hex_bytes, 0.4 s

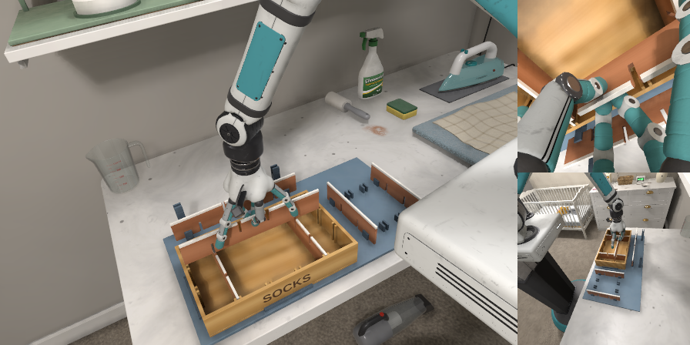R -87 579 584, -4 100 1, -44 -3 90, 1, tips 0 -8 146, 94 -31 143, 6 7 147, -5 7 147, -89 -29 145. Camera 712, -8 61 79, 99 13 0

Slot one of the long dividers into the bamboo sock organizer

7E27FA8757FD7F17FFEBE800800800800800800800800800800800800800800800
